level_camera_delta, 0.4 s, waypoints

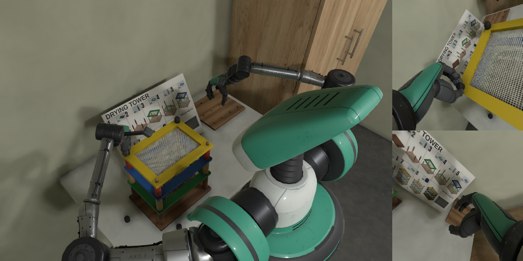R 102 874 1040, 2 100 -4, -71 4 70, 46, tips 15 16 125, 24 77 125, 6 77 125, -10 41 66, -22 39 60. L -222 841 729, -1 100 0, 11 0 -99, 12, tips 14 -33 124, 23 -61 125, 7 -61 125, -10 -43 56, -22 -42 51. Base. Camera 1139, 1 71 70, 100 -2 0

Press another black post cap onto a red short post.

R500500500500500500501t500499499i500500500m500500500r500500500l500499500 L500493499500500500488t505475490i498513495m499513494r500501499l500500500 B500500500
